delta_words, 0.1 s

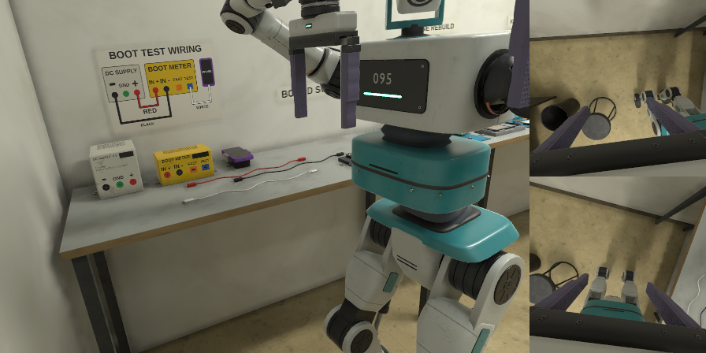R 96 124 642, 0 100 0, -48 0 88, 128. L 260 56 261, 0 100 0, -48 0 88, 128. Base. Camera 424, -3 34 94, 100 8 0

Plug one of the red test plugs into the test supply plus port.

R left 2 down 1 near 1 tipaway 0 L left 2 down 1 near 1 tipaway 0 B505500478
